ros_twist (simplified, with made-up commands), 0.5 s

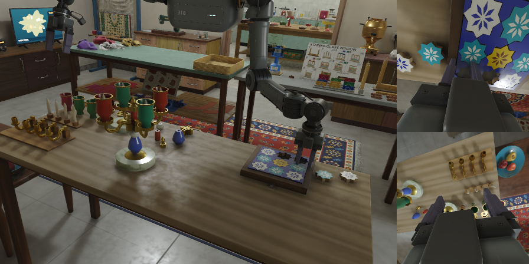R 405 -473 357, 31 -3 -95, -19 -98 -3, 94. L 327 533 42, 0 0 -100, -13 -99 0, 34. Base. Camera 1406 461 605, -86 -28 -42, -33 94 6

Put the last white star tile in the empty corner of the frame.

right_twist: {linear: {x: 0.000, y: 0.000, z: 0.000}, angular: {x: 0.00, y: 0.00, z: 0.00}}
right_gripper: {position: 0.094}
left_twist: {linear: {x: -0.002, y: 0.012, z: 0.020}, angular: {x: 0.00, y: 0.00, z: 0.00}}
left_gripper: {position: 0.035}
cmd_vel: {linear: {x: 0.000, y: 0.000}, angular: {z: 0.000}}
